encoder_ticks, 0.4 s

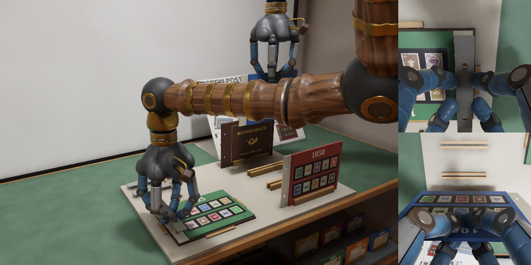R joints 48 60 -90 105 61 -97 10, 645 -192 316, 0 -1 -100, 71 71 0, 4, tips 0 -11 177, 11 -1 177, -1 12 177, -12 1 178. L joints -79 32 108 96 -29 -86 -75, 532 203 56, 0 -1 -100, -70 71 -1, 31, tips 0 26 178, 25 0 178, 1 -25 178, -25 1 177. Torso joints 555. Base. Camera -116 474 506, 82 -45 -34, -49 -87 -2
2598,2736,1020,3238,2737,945,2157,4,0,-11,177,11,-1,177,-1,12,177,-12,1,178,1147,2413,3279,3141,1713,1070,1192,31,0,26,178,25,0,178,1,-25,178,-25,1,177,555,0,0,2048

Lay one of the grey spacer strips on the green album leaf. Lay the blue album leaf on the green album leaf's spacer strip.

2597,2736,1021,3238,2737,945,2157,0,-2,17,157,-25,5,147,4,-27,145,28,-8,144,1149,2407,3281,3121,1718,1087,1198,16,0,19,175,14,6,172,-4,-15,173,-16,-5,173,555,0,0,2048
